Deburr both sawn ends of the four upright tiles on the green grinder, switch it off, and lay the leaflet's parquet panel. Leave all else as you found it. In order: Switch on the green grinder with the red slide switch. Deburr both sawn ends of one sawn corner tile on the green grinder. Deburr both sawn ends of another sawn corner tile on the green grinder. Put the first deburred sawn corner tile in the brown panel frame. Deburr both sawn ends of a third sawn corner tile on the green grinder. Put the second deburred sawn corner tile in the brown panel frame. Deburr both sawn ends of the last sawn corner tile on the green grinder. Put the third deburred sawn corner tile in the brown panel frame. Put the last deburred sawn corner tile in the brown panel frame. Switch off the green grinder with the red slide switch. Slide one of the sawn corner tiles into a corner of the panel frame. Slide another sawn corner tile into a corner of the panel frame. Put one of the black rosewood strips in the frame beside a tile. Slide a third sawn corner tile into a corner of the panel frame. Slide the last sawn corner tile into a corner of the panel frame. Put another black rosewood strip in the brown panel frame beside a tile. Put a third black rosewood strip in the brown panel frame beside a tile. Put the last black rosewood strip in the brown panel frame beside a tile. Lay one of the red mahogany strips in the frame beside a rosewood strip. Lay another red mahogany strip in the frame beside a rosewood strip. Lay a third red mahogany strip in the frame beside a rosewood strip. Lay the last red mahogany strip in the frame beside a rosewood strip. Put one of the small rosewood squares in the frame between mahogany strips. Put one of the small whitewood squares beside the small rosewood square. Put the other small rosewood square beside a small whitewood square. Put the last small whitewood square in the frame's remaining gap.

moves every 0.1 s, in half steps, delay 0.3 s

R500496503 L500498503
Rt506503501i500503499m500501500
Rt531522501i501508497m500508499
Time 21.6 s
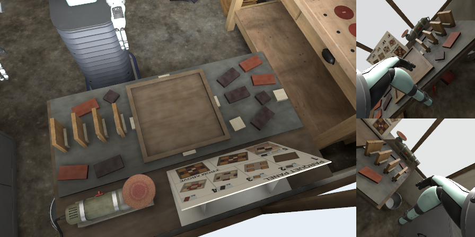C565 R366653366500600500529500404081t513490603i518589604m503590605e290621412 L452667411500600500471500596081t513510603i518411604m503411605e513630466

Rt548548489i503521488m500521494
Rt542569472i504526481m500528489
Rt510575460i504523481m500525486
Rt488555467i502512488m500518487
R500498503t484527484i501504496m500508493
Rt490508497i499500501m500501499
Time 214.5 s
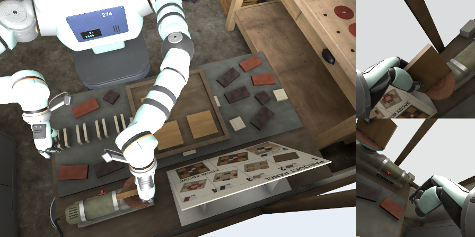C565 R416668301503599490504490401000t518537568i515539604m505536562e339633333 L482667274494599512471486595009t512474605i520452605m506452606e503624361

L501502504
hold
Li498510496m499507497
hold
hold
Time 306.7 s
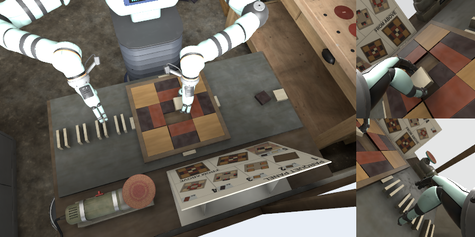C565 R436683343500600500546500411081t513490603i520590604m506589606e358640397 L509698359478595520476474594045t512489604i520432606m505432605e571644419

R503496503 L503498503
L504498504
R503496503
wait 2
L503500506
L504502507499500501500
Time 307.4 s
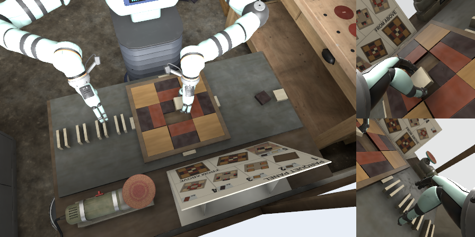C565 R436683344500600500546500411081t513490603i520590604m506589606e358640397 L509698359478595520476474594045t512489604i520432606m505432605e572644420

L504504507
L503506506500500503500
L503506503
L503506503
L503506503500500497500
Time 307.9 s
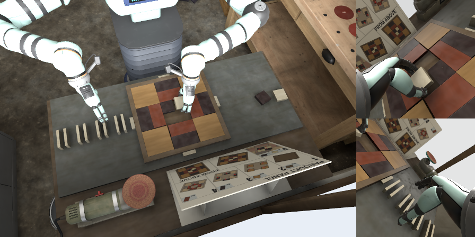C565 R436683344500600500546500411081t513490603i520590604m506589606e358640397 L509700360476595520476474594045t512489604i520432606m505432605e573645421

L501508504502500493500
L497510503505500485500
L492510500507500478500t501491499i499504499m501505499
L493508501505500482500t500497500i500501500m500502500
L496502501502500490500t500501500i500499500m500499500
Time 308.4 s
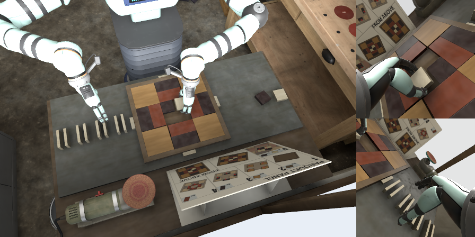C565 R436683344500600500546500411081t513490603i520590604m506589606e358640397 L510703360480596521475474593045t512489604i520432606m505432605e572646420

L500496506t500501500i500499500
L501494510t500502500i500498500m500498500
L498492513t500502500i500497500m500497500
L495492515t500505500i500494500m500494500
L495494518t500507500i500493500m500493500
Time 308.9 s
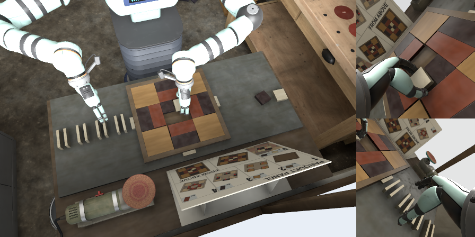C565 R436683344500600500546500411081t513490603i520590604m506589606e358640397 L509704361491596525472474592048t512491605i520430605m505430606e566644416

L498496518
L499496514
L500496508
L501498504
L503498500i500502500
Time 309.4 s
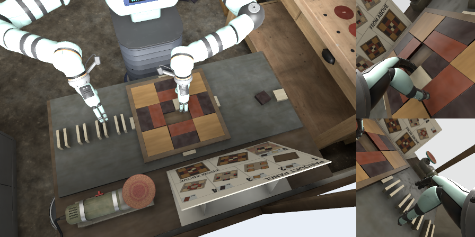C565 R436683344500600500546500411081t513490603i520590604m506589606e358640397 L508703364491597524472474593064t512498605i520422605m506422606e567643417

L503496495m500502499
L506490492i500502500
L521466497
L541446504497504500500i499500500
L577460511496518501500i500499500m500499501
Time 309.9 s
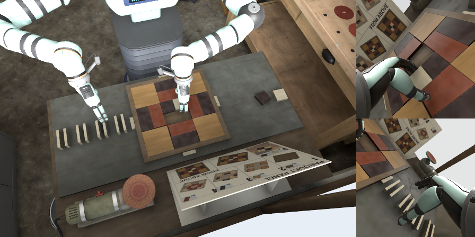C565 R436683344500600500546500411081t513490603i520590604m506589606e358640397 L508703363491597524472474592064t512499605i520422605m505423605e567643417

L611484516494534503500
L628496517490548504500
L629498516487558504500
L628498517489560502500
L628498517489560502500
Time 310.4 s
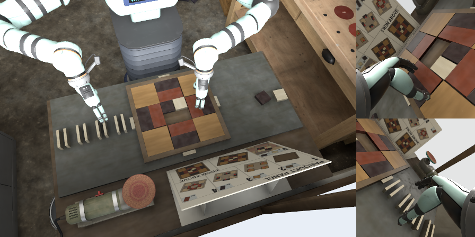C565 R436683344500600500546500411081t513490603i520590604m506589606e358640397 L531695365494598521495479598065t512499605i520422605m505422606e585641432

L627498516487562504500
L627498516487562504500
L628498517489560502500
L625500517489560502500
L612502515489556502500
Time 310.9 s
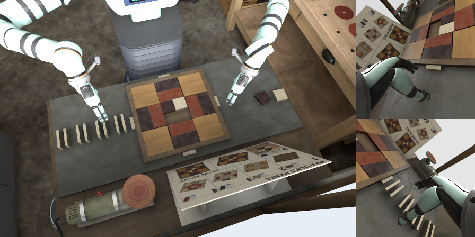C565 R436683344500600500546500411081t513490603i520590604m506589606e358640397 L566696369500599510550491586065t512499605i520422605m505422606e598644454

L596504514490548501500
L562504509493532501500
L528504504497518500500
L508502503
L500500503
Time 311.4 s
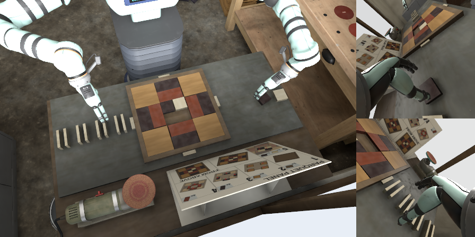C565 R437683344500600500546500411081t513490603i520590604m506589606e358640397 L595697372499600500583501556065t512499605i520422605m505422606e597650453

hold
hold
hold
hold
hold
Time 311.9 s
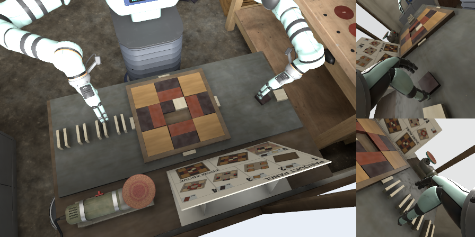C565 R436683344500600500546500411081t513490603i520590604m506589606e358640397 L596698372500600500585500553065t512499605i520422605m505422606e596650452

L496496501
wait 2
L499498501
hold
L499500501
L500514503500498500500
L500528503500496500500t500498500i500503500m500502500
L500536503t500495500i500505500m500505500
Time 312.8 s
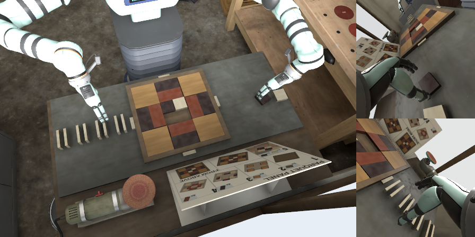C565 R436683344500600500546500411081t513490603i520590604m506589606e358640397 L595698372500600500585500553065t512499605i520422605m505422606e596650451

L500538503499498499500i500505500
L498526504t500495500i500505500m500505500
L498510504t500496500i500505500m500505500
L499500501t500496500i500505500m500505500
Lt500496500i500505500m500505500
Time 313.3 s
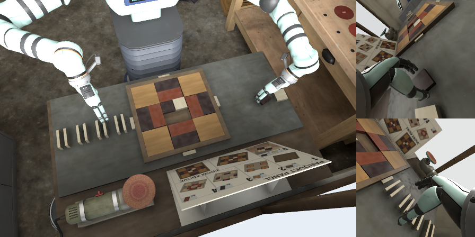C565 R436683344500600500546500411081t513490603i520590604m506589606e358640397 L596707372500600500583500555056t512495605i520427605m505426606e595655452

Lt500496500i500505500m500506500
Lt500501500i500499500m500506500
Lt500496500i500501500m500501499
Lt501491500i500503500m500502499
Lt501486499i499505500m500503499
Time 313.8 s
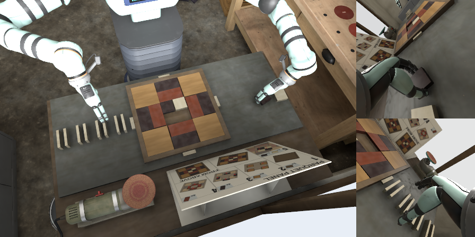C565 R436683344500600500546500411081t513490603i520590604m506589606e358640397 L595708372500600500583500555047t512493605i520433605m505433606e595655451

L500494503t501488499m500505499
L498476504t500488499i499507500m500506499
L493456501i500507499
L468442494501502499500
L439440485504504499500
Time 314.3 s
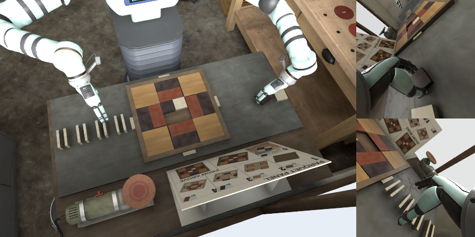C565 R436683344500600500546500411081t513490603i520590604m506589606e358640397 L596706372500600500583500555045t513490605i520432606m505432605e596654452

L408460478506506497500e492480473
L385486471509510495500e481490455
L377498468510512493500e469498442
L376500466510512493500
L376498469510514493500
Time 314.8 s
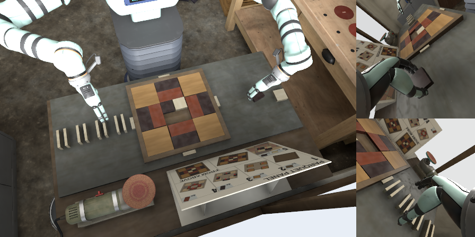C565 R436683344500600500546500411081t513490603i520590604m506589606e358640397 L577695367503600505586495551045t512490605i520433605m506433605e595649447

L377498470510514493500
L377498470510512493500
L377498470510512493500
L378498469510514493500
L380500471509514495500
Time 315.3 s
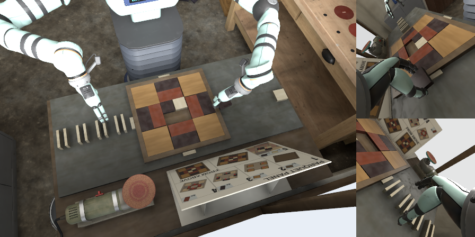C565 R436683344500600500546500411081t513490603i520590604m506589606e358640397 L543696358511598515591484539045t512490605i520433605m506433605e581648428

L391500474507512493500
L409502479506508495500
L441504488503506497500
L472504496
L493502501
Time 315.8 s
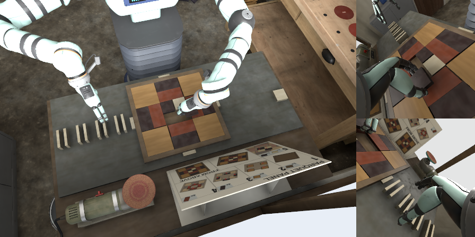C565 R436683344500600500546500411081t513490603i520590604m506589606e358640397 L513697350519596522593475526045t512490605i520433605m506433605e555647411

L503500503500500500500
hold
L501498501t502488499
L500498503
hold
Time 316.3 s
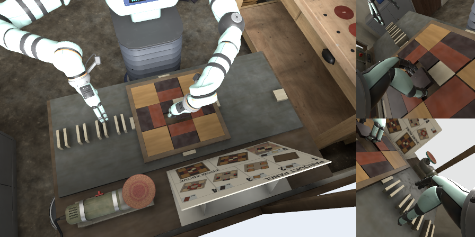C565 R436683344500600500546500411081t513490603i520590604m506589606e358640397 L509698349520595523593474525045t512490605i520433605m506433605e550647409

hold
L501500501497500500500
L503504500
L503506500497500500500
L501504501497500500500
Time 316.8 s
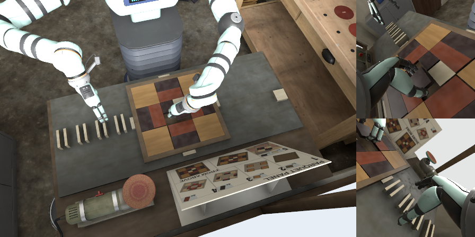C565 R436683344500600500546500411081t513490603i520590604m506589606e358640397 L509699348520595522593474525045t513491605i520433605m506433605e550648409

L501504501
L501506501
L501506501
L503506500496500498500
L503510506485500495500e524500506
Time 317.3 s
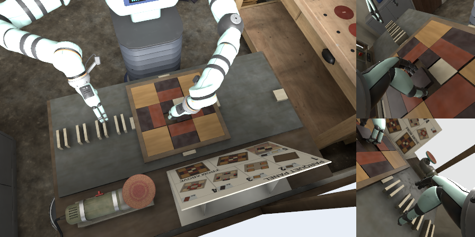C565 R436683344500600500546500411081t513490603i520590604m506589606e358640397 L509701348521596521593474525045t513491605i520433605m506433605e550649410

L499512511478500493500t500491499i499505500m499504499
R503496503 L499508511480500496500t499497500i500501500m500501500
L501502510487500498500t499500500i500499500m500499500
L503498506t500501500i500499500m500499500
L505496506t500502500i500498500m500498500
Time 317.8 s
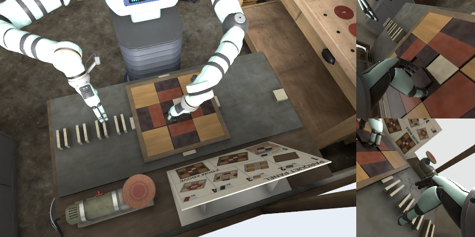C565 R436683344500600500546500411081t513490603i520590604m506589606e358640397 L509704348524597508592474528046t513491605i520433605m505433606e556650412

L510494505500500500500t500502500i500498500m500498500
L514492506t500505500i500494500m500494500
L518494508t500506500i500492500m500492500
L518494508
L515496508
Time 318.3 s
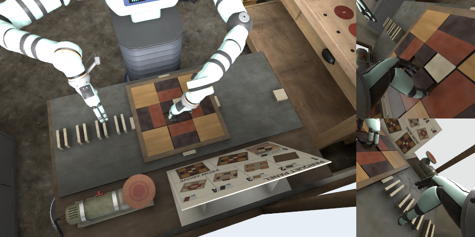C565 R436683344500600500546500411081t513490603i520590604m506589606e358640397 L511704349525597506592474529053t513494605i520429606m506429606e559649413

L511496506
hold
hold
L494498500i499500500
L487494498
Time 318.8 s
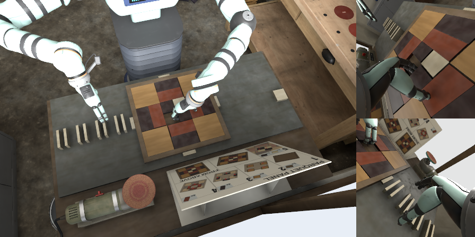C565 R436683344500600500546500411081t513490603i520590604m506589606e358640397 L514704350525597506592474529064t513499605i521422605m506422606e562649414

L490478501
L504462504
L547460514499494501500
L589468525497484503500
L613480530496470504500
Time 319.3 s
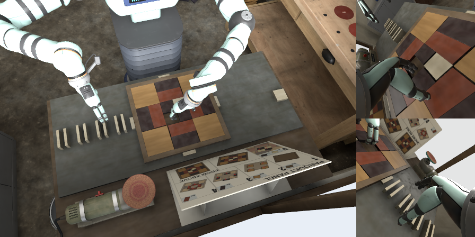C565 R436683344500600500546500411081t513490603i520590604m506589606e358640397 L512700350525597506592474529064t513499605i520422605m506422606e561647414

L623492532493456504500
L624498534493446504500
L621498534493442507500
L621496534493442507500
L623496532491442505500e552482579
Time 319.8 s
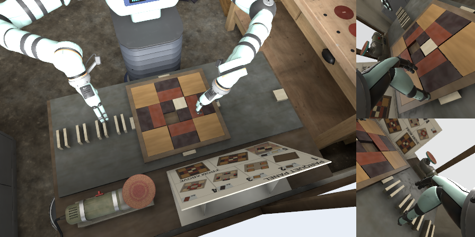C565 R436683344500600500546500411081t513490603i520590604m506589606e358640397 L538696356521598507581479554064t513499605i520422605m506422606e580645426

L623498532491442505500e543480575
L621498534491442505500e534482571
L620498532491444505500
L620498532491442505500
L620498532491442505500
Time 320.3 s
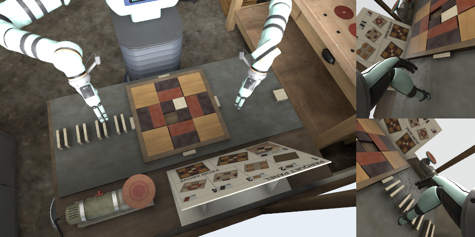C565 R436683344500600500546500411081t513490603i520590604m506589606e358640397 L575696366509599508536489593064t513499605i520422605m506422606e598640454

L617498532491444505500
L605500530493450504500
L588502526494458503500
L557504516496472501500
L526504509497486500500
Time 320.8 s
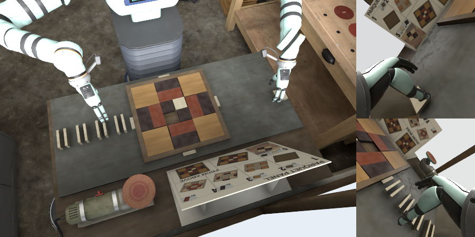C565 R437683344500600500546500411081t513490603i520590604m506589606e358640397 L606696374501600502484498599064t513499605i520422605m506422606e602637468

L507502505
hold
L499498501
hold
hold
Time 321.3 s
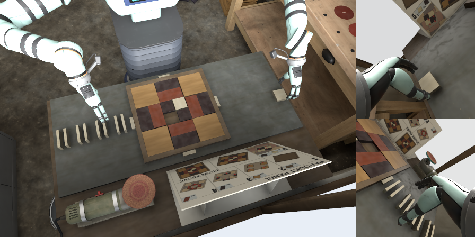C565 R437683344500600500546500411081t513490603i520590604m506589606e358640397 L615698376500600500471500596064t513499605i520422605m506422606e603637470

L497514503500502500500
L497530503500506500500t500498500i500502500m500502500
L497538503500506500500t500496500i500505500m500505500
L499536501499504499500
L499524501t500496500i500505500m500505500
L499508501t499496500i500505500m500505500
Li500505500m500505500
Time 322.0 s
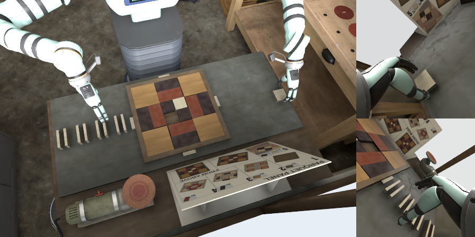C565 R436683344500600500546500411081t513490603i520590604m506589606e358640397 L614704376500600500474500597061t513498605i520424605m506424606e603640469

Lt500497500i500505500m500505500
Lt500496500i500505500m500506500
Lt500501500i500505500m500506500
Lt500498500i500501500m500501499
Lt500493500i500501500m500502499
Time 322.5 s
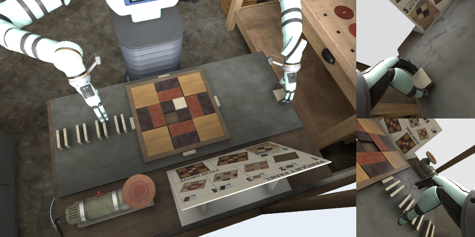C565 R436683344500600500546500411081t513490603i520590604m506589606e358640397 L614707376500600500475500597048t513493605i520432605m505432606e603641469

Lt501487499i500502499m500503498
L499492501i500504499m500504499
L497472503t501488499i500506499m500506499
L493452501m500507499
L464444492
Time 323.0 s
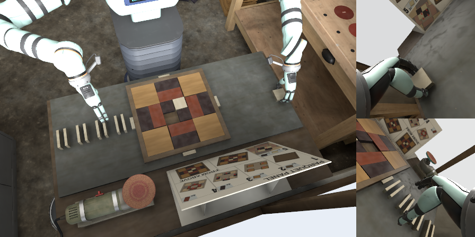C565 R437683344500600500546500411081t513490603i520590604m506589606e358640397 L614707376500600500475500597046t513491605i520433605m506433605e603641469

L429448483503500500500
L399466475504500499500e493488466
L383488471504500499500
L378498469504498499500
L377498468506498497500
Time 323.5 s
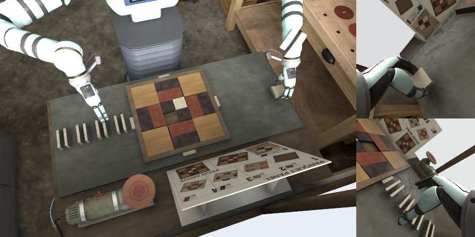C565 R437683344500600500546500411081t513490603i520590604m506589606e358640397 L607697374500600500475500597045t513491605i520434605m506434605e603637469

L376498469506498497500
L377498470506498497500
L377498470506498497500
L376498469504500496500
L377500470504500496500e436506410
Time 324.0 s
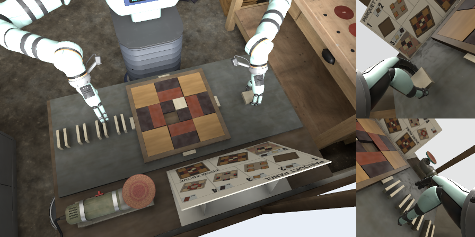C565 R436683344500600500546500411081t513490603i520590604m506589606e358640397 L574696365503600505473496596045t513491605i520434605m506434605e598639453

L377500470506498497500e426502411
L378498469506498497500e416502415
L378498469504498496500
L378498472503498497500
L381498472504500499500
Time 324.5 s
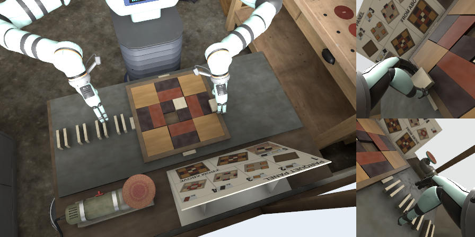C565 R436683344500600500546500411081t513490603i520590604m506589606e358640397 L540696356506599511471491595045t513491605i520434605m506434605e582642429

L392500476504500499500
L409502479503498497500
L443504487
L473504494
L494502500
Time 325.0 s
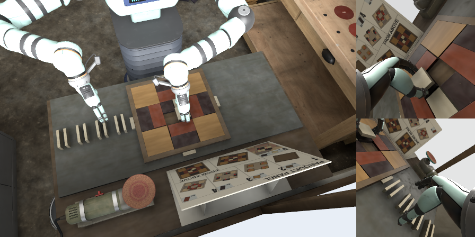C565 R436683344500600500546500411081t513490603i520590604m506589606e358640397 L505697347509598517469487594045t513491605i520434605m506434605e550642409

L501500501
L503500503
hold
hold
hold
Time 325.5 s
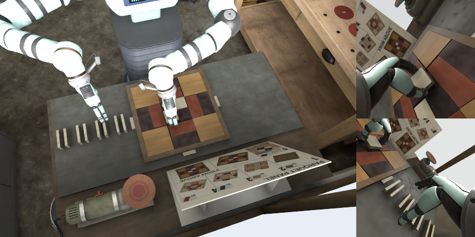C565 R436683344500600500546500411081t513490603i520590604m506589606e358640397 L499699345509598517469487594045t513491605i520434605m506434605e546643408

hold
hold
L503496503
L504496504
hold
hold
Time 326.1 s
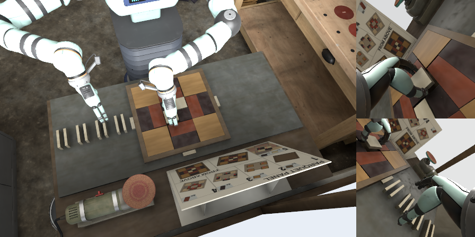C565 R436683344500600500546500411081t513490603i520590604m506589606e358640397 L499699345509598517469487594045t513491605i520434605m506434605e546643408

hold
L503500503
L503502503501500499500
L503504503
L501504501
L501506501
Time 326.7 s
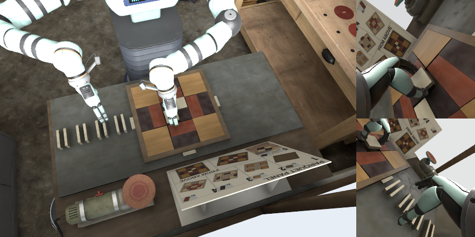C565 R436683344500600500546500411081t513490603i520590604m506589606e358640397 L500699345510598517469486594045t513491605i520434605m506434605e546644408

L501506501
L500504500499502501500
L500504500494502503500
L503504506481500509500
L506504513472500514500
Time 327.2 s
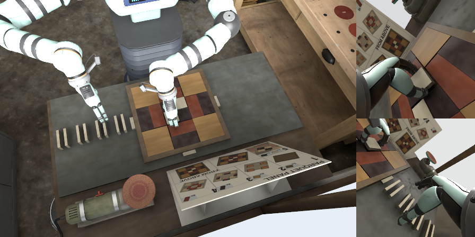C565 R436683344500600500546500411081t513490603i520590604m506589606e358640397 L500702345510598517469486594045t513491605i520434605m506434605e546645408

L506502513479502513500
L505498509488502508500t500492499i499504500m500505499
Lt500497500i500501500m500502500
Lt500501500i500499500m500499500
Lt500501500i500499500m500498500
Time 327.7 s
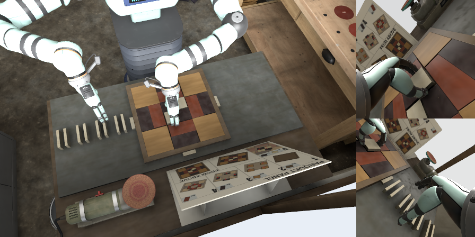C565 R436683344500600500546500411081t513490603i520590604m506589606e358640397 L500703346501600501471500596045t513492605i520434605m506434605e554648411

Lt500501500i500498500m500498500
Lt500502500i500497500m500497500
Lt500505500i500493500m500493500
Lt500504500i500493500m500493500
Lt500502500
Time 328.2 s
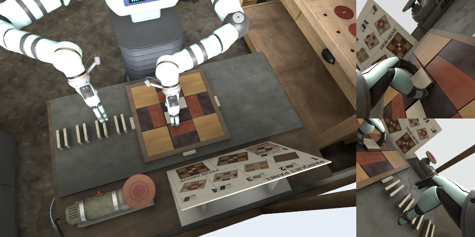C565 R436683344500600500546500411081t513490603i520590604m506589606e358640397 L500703346501600500471500596050t513494605i520431605m506431605e555648411

hold
Lm499499500
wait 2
L501494501
L503486503
L515458511
L533436522t500503500i500497500m500497500
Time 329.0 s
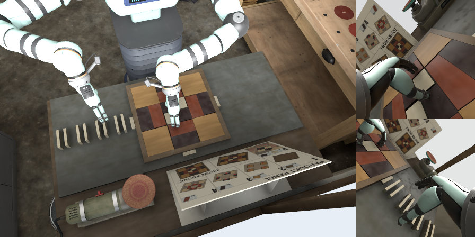C565 R436683344500600500546500411081t513490603i520590604m506589606e358640397 L500703346501600500471500596060t513497605i520424605m505424605e555648411

L564446539500502500500t500508500i500491500m500492500
L595466555500504500500t500513499i500488500m500487500
L610476563500506500500i500491499
L611480564501508501500i500495499
L608480564503508500500e590476589
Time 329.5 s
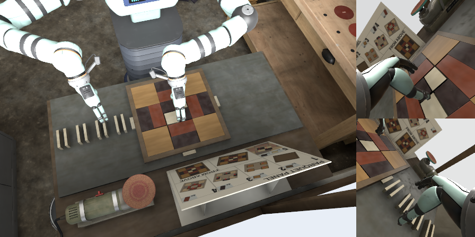C565 R436683344500600500546500411081t513490603i520590604m506589606e358640397 L508693350501600500472500596067t513501605i520421605m505421606e564642414

L608480564503510500500
L610480566503510500500
L611480564501510499500
L606480561500508500500
L597482558501508501500
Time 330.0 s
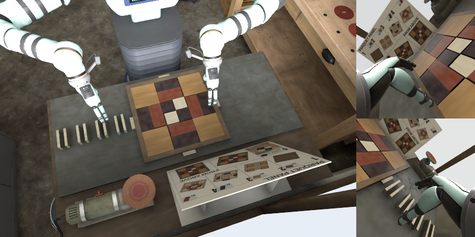C565 R436683344500600500546500411081t513490603i520590604m506589606e358640397 L540687369500600500480500598081t513511603i520410604m505411605e594635444

L573486542503506500500
L545492527501504499500
L522494513
L507496505500500500500
hold
